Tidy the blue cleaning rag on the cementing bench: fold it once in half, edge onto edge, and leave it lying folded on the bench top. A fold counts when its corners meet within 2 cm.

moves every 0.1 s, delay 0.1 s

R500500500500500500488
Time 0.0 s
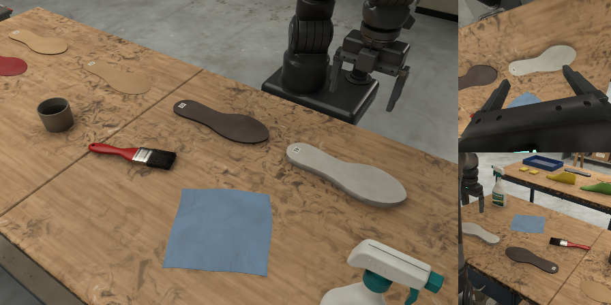C543 R567615414500600500582500443110e564533511

R494504495500498500500
R484510487500495500469
R474516479500493500500
R468520474500491500460
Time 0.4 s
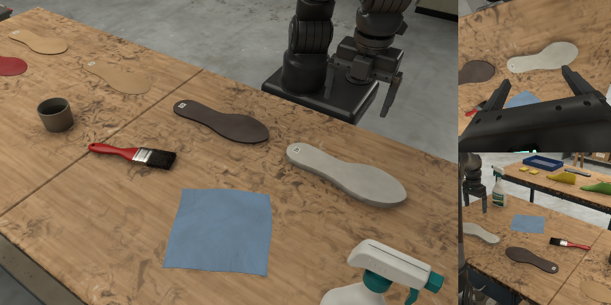C543 R563618411500600500585500447102e563534509

R464523472500490500463
R464525471500489500460
R464525471500489500462
R465525471499489501460
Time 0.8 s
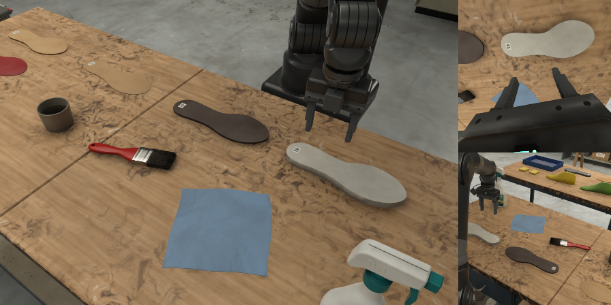C543 R548628399501600501592500461066e560538495

R465526472499489501466
R466527472499489500500
R466529472500490500500
R467530473500490500500
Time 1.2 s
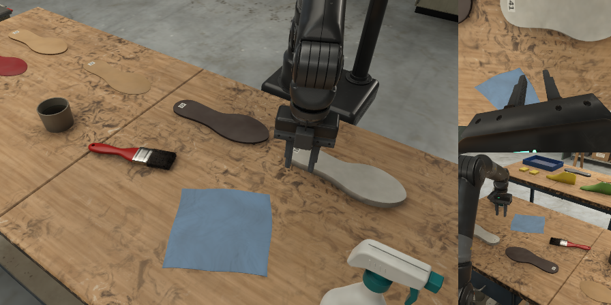C543 R533639387500600500597500476030e553545480

R471528477499490500500
R477524482499492501500
R487516489499495501500
R495508496
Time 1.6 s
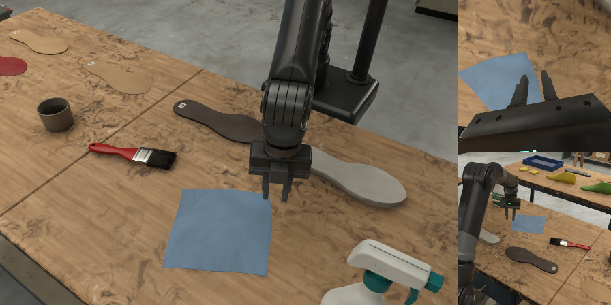C543 R521651377500600500599500489028e546554468

hold
R500499500500500500500
R500499500
hold
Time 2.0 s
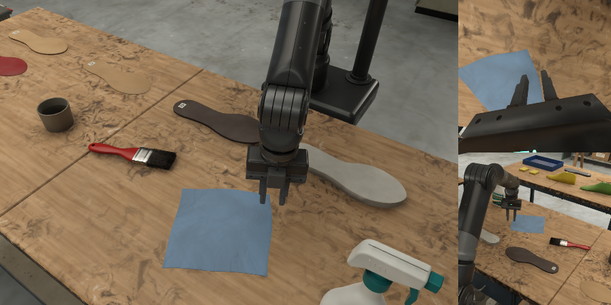C543 R521652377500600500599500490028e545556467

R500507499500497500500
R499518498500492500500
R499523498500492500500
R499519500
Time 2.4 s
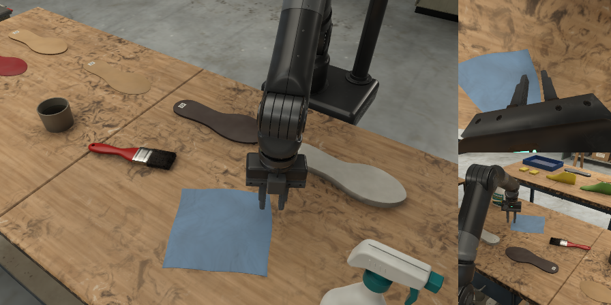C543 R521657377500600500600500497028e544557465

R499512500500499500500
R499509500
R500505500
R500504500500500500473
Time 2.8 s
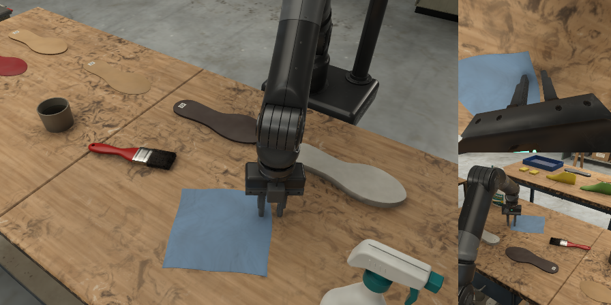C543 R520661376500600500600500499028e543559463

hold
hold
hold
R501504501
hold
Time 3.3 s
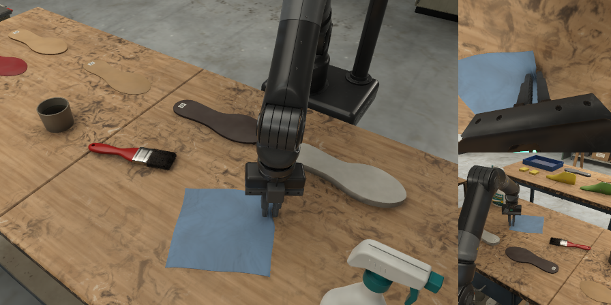C543 R520661376499600500600501499007e543559463

hold
hold
R497495498500505493500
R492487494500509487500
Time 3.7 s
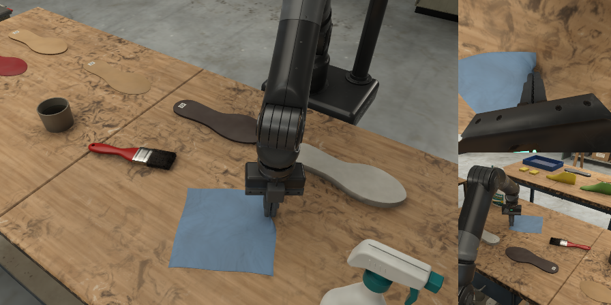C543 R520661376500600500600500498002e543559464

R484481490499507485500
R480480487499503486500
R473482487499501486500
R468483490499500486500
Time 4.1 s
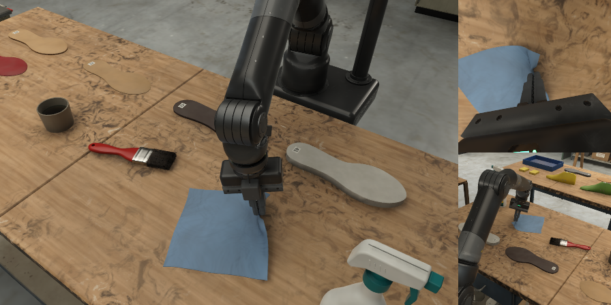C543 R513653372521598498597479490002e534563463

R464486496498500485500
R462488502498500485500
R460491509498500486500
R460495514499500487500
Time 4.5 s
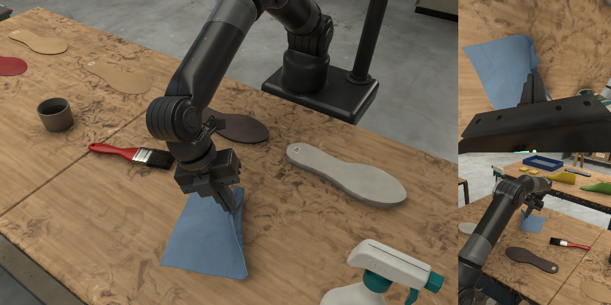C543 R498648371541591496591459491002e519572461

R462501518500501491500
R464508520
R469514519500500500500
R474519516
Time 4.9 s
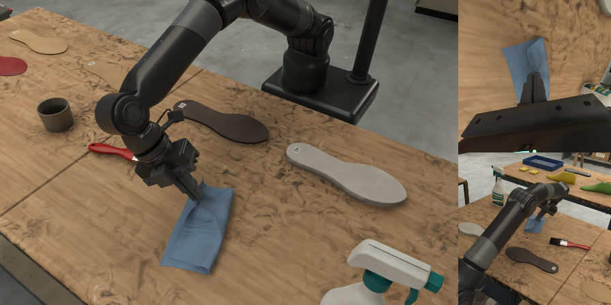C543 R482649378550586495586450491002e507579463

R480522509
R485521503
R493514500
hold
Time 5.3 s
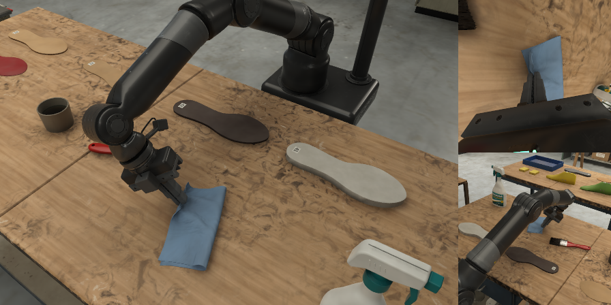C543 R474658382550587495586450491002e502584464

hold
hold
R500500500
R500500500500500500514
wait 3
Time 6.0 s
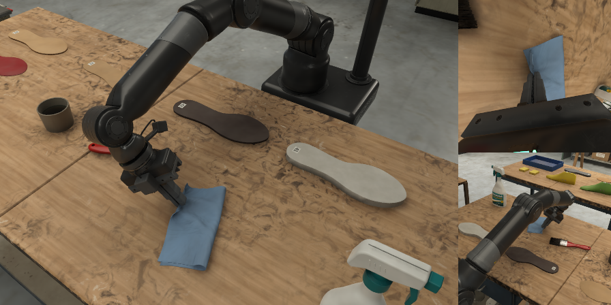C543 R474658382550587495586450491002e502585464

hold
hold
R499498500500500500510
R495490501
